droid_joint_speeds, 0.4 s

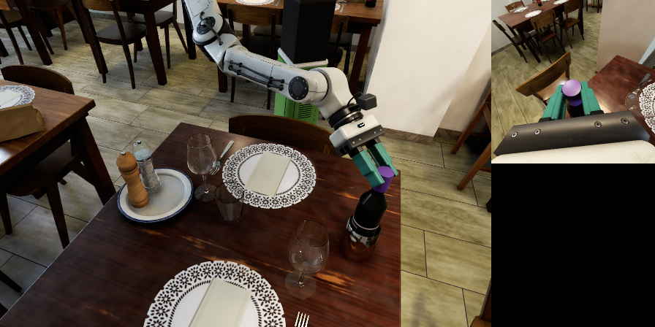R joints -85 72 -61 40 -141 35 20, 77 817 257, -27 82 -50, 95 31 0, 31. Torso joints 469. Camera 449 1183 694, -18 -72 -67, -97 24 -1

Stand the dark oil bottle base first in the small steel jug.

[-0.03, -0.04, 0.00, -0.08, 0.00, -0.09, -0.02, 1.00, 0.000]
